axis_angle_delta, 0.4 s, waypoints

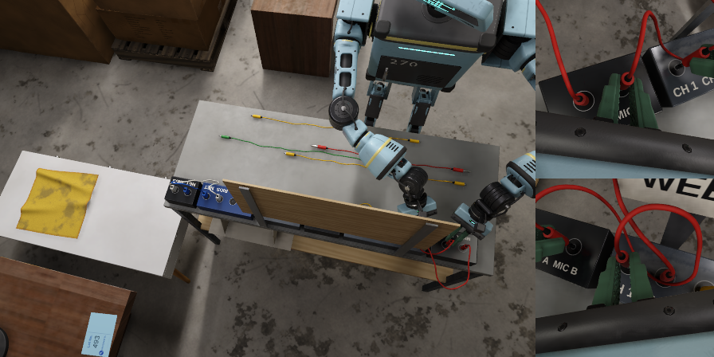R 645 115 106, 55 35 -76, 53 -85 -1, 13. L 643 220 102, 57 -32 -76, -49 -87 0, 13. Base. Camera 1021 -155 1441, -31 -20 -93, -26 96 -11

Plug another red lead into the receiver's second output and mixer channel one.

right position: -0.1 0.0 -0.8; rotation: -0.78 0.59 -0.21 0.2; gripper: 0.0
left position: -0.1 0.1 -0.8; rotation: 0.55 0.79 0.28 0.2; gripper: 0.0
base: 0.0 0.0 0.0
